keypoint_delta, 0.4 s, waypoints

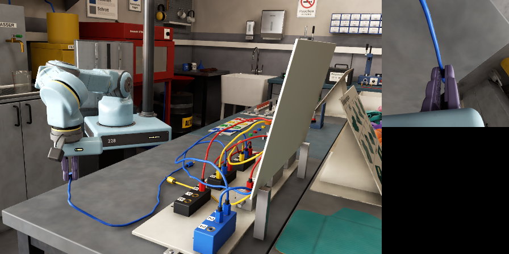R -275 320 762, 0 100 3, -95 0 -31, 7. Camera 393, 1 24 97, 100 -4 0

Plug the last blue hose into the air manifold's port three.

R553441539512483401524483412
